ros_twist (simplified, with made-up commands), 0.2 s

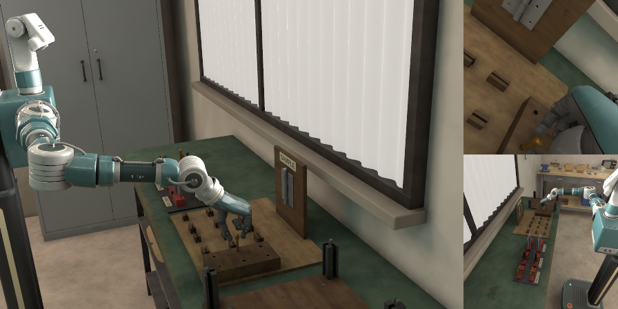R 522 -550 873, 0 0 -100, 100 1 0, 10, tips 15 29 124, 15 65 126, 6 44 74, -10 40 66, -21 39 59. Base. Camera 187 -1647 1490, 28 90 -33, 95 -31 -6

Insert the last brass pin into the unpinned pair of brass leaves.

twist: {linear: {x: 0.000, y: 0.000, z: 0.000}, angular: {x: 0.00, y: 0.00, z: 0.00}}
gripper: {position: 0.005}
thumb: {thumb_x: 0.000, thumb_y: 0.023, thumb_z: 0.000}
index: {index_x: 0.003, index_y: -0.032, index_z: 0.004}
middle: {middle_x: 0.000, middle_y: 0.000, middle_z: 0.000}
ring: {ring_x: 0.000, ring_y: 0.000, ring_z: 0.000}
little: {little_x: 0.000, little_y: 0.000, little_z: 0.000}
cmd_vel: {linear: {x: 0.000, y: 0.000}, angular: {z: 0.00}}
